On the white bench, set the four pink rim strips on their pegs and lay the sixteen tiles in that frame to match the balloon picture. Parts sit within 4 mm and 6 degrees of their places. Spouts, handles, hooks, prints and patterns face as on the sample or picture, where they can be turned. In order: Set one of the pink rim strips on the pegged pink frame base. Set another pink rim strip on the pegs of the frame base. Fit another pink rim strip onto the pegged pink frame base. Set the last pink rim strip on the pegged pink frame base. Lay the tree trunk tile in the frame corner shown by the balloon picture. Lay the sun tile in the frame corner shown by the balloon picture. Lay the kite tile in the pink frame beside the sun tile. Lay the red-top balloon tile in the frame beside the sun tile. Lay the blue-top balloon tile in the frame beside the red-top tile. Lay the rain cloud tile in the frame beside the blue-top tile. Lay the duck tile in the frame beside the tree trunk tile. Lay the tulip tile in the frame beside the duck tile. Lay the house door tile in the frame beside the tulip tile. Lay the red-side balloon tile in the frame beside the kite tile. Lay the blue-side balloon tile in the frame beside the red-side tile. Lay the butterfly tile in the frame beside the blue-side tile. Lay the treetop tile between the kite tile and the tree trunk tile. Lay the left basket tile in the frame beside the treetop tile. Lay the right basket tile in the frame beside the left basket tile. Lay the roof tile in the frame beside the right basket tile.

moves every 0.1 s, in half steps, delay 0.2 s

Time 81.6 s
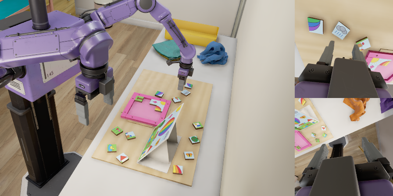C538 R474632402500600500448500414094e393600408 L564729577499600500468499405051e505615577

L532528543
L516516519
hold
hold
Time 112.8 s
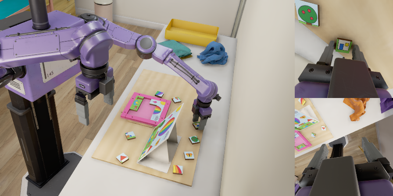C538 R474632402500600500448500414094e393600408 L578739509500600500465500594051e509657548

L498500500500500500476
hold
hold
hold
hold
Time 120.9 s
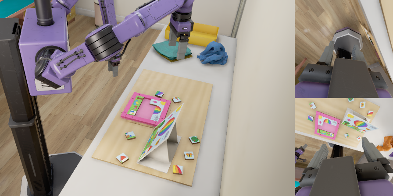C538 R537632500500600500526500403094e475599443 L463729599500600500550500414051e443594607

B500500538
B500500528
R501500496 B500500518
R501500496 L502498499 B500500508
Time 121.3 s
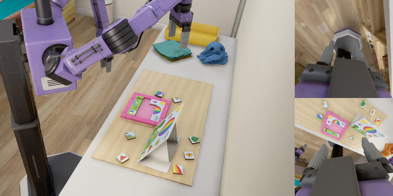C538 R539632519500600500539500408094e486599455 L453729608500600500561500421051e430594614

hold
hold
R499500498
hold
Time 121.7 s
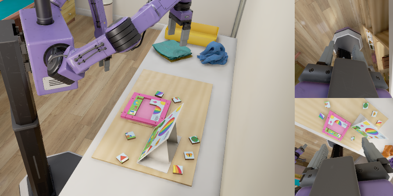C538 R539632522500600500541500409094e488600458 L451729609500600500563500422051e427594615

hold
hold
hold
R500500484500500500460
R501504463500500500460
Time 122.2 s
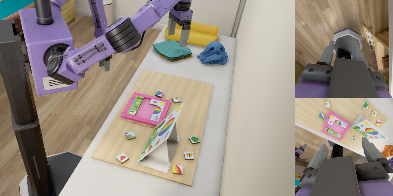C538 R539632521500600500541500409094e488600458 L451729609500600500563500422051e427594615

R504522429500496500460
R509548401500492500500
R522576380500480500500e501568399
R537596371500470500500e503586400
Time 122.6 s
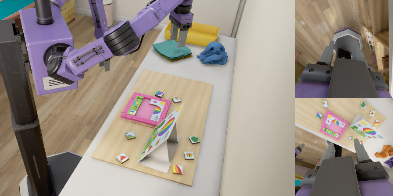C538 R539634515500600500541500409054e487600454 L451729609500600500563500422051e427594615

R548608370500458502500e502596410
R553612373500452500500e499592423
R554614376498450500500e494588434
R556614376498448500500e491582446
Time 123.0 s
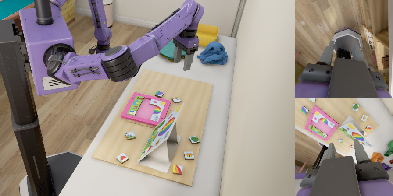C538 R545650493500600501557501418052e487613437 L451729609500600500563500422051e427594615

R556616376498448500500
R556616376498448500500
R552618377500450500500
R550620379500452500500
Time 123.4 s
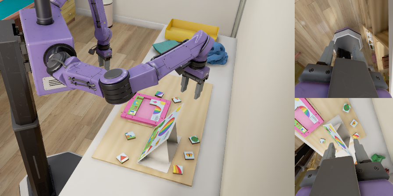C538 R554669473500600500579501438052e486627428 L451729609500600500563500422051e427594615

R543624381500452498500
R534630385499452498500
R517636393499452498500
R497642406499456498500
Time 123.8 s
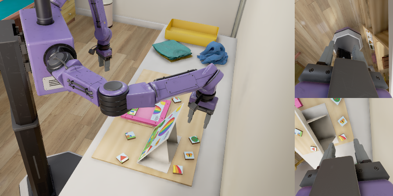C538 R562689453499600501593501462052e484635423 L451729609500600500563500422051e427594615

R462642437500464498500
R433640471500474498500
R419634502500484498500
R423626518
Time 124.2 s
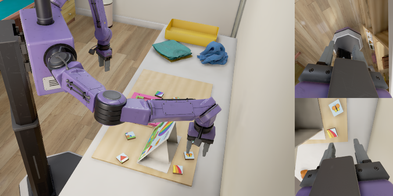C538 R560713439499600500599501486052e481642420 L451729609500600500563500422051e427594615

R446602517
R471576509
R489542503
hold
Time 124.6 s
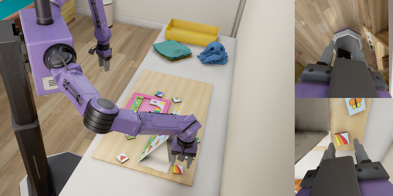C538 R549732440500600500600500490052e475646415 L451729609500600500563500422051e427594615

R500504500500500500500
hold
R500500500
hold
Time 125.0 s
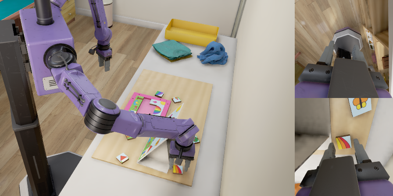C538 R548736440500600500600500491052e476647415 L451729609500600500563500422051e427594615

R500504500
R500510502
R500514502
R500516502
hold
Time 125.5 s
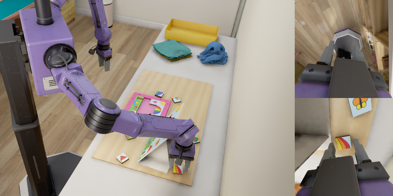C538 R548737440500600500600500491052e476647416 L451729609500600500563500422051e427594615

hold
hold
R500500500500500500475
hold
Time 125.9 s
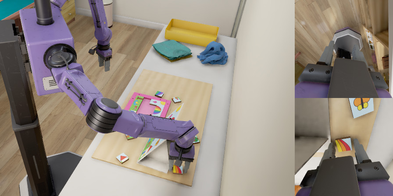C538 R548739441500600500600500491052e477647416 L451729609500600500563500422051e427594615

hold
hold
hold
hold
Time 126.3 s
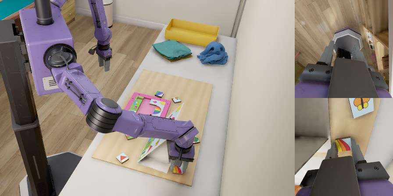C538 R548739441500600500600500491038e477647416 L451729609500600500563500422051e427594615

R506488508
R516476519
R536466546e529496524
R557466575e554494547 Le500500500
R574470608e576492575
R582478632500498500500e589490597
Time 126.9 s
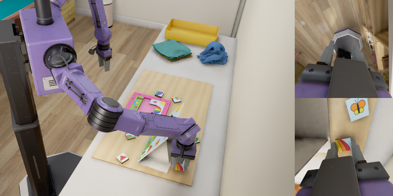C538 R551736443500600500600500490038e479646417 L451729609500600500563500422051e427594615

R578486648500490500500e588496609
R567490658500480498500e580502615
R547494663500460498500e562506613
R525496667500440498500e550510604 Le497502503
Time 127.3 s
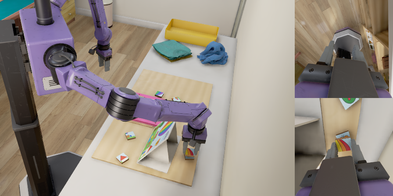C538 R563732463499600500600501492038e492645432 L451729609500600500563500422051e427594615

R495496666500422498500e537510588
R467496663500414500500e522506568
R434494652500408500500
R409492640502404500500
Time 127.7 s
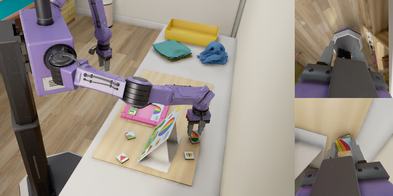C538 R569731490499600500598501521038e502646450 L451729609500600500563500422051e427594615

R386490624502400500500
R372490612502400500500e502490507
R363492599500408500500e501492504
R357496591500424500500e503492513
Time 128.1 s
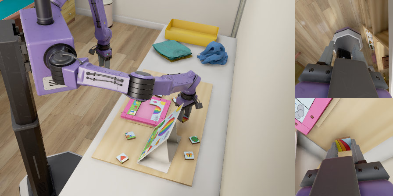C538 R556730514500600500573500569038e504645456 L451729609500600500563500422051e427594615

R364502581500448502500e505498520
R376512572500470502500
R409522555501486502500
R443528537
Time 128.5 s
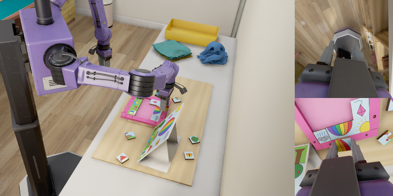C538 R534729530501600499534500594038e504644458 L451729609500600500563500422051e427594615

R472522520
hold
hold
hold
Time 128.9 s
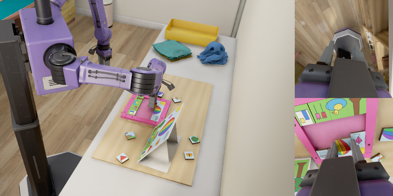C538 R522733538500600500528500596038e505645462 L451729609500600500563500422051e427594615

hold
R500502498
R500504498
R500508498
R500510498
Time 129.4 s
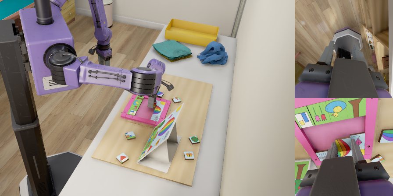C538 R521734538500600500528500596038e505645462 L451729609500600500563500422051e427594615

R500512498
R502514500
R504512501
hold
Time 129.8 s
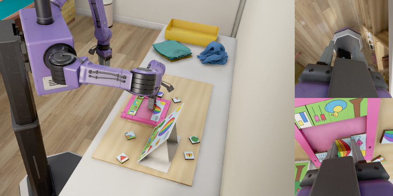C538 R521735538500600500528500596038e505646463 L451729609500600500563500422051e427594615

hold
R502500500
hold
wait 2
R502500500500500500513
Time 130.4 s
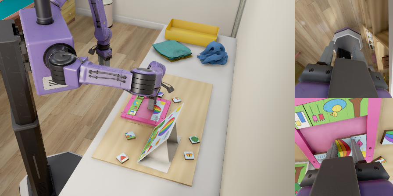C538 R522736538499600500528500596038e505647463 L451729609500600500563500422051e427594615

hold
hold
hold
R500494502
R501482504
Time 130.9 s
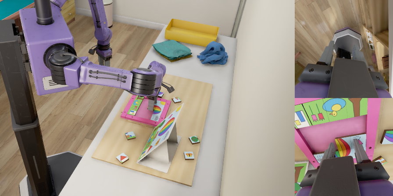C538 R522737538499600500528500596051e505647463 L451729609500600500563500422051e427594615

R507466520500502498500
R517452548500504498500
R527456581500508500500e506492572
R539472613498512500500e504504606
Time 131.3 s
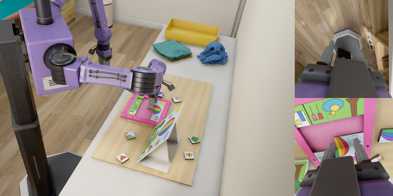C538 R523733539500600500529500596051e506645464 L451729609500600500563500422051e427594615

R542500626500514500500e496522629
R539526621500514500500e487538633
R531540597500512498500e481542609
R521542563500508498500
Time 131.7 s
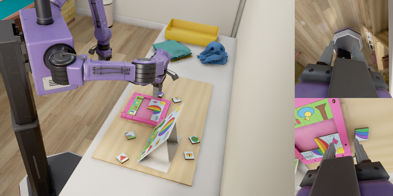C538 R529729557500600500535501594051e506645479 L451729609500600500563500422051e427594615

R511532536502506499500
hold
hold
hold
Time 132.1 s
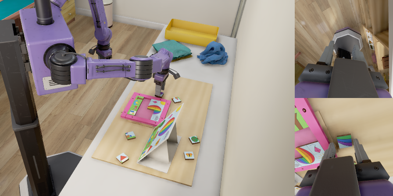C538 R532736568500600499539501592051e503651494 L451729609500600500563500422051e427594615

R500502500
hold
R500502500
R500508500
R500514500
R498516500
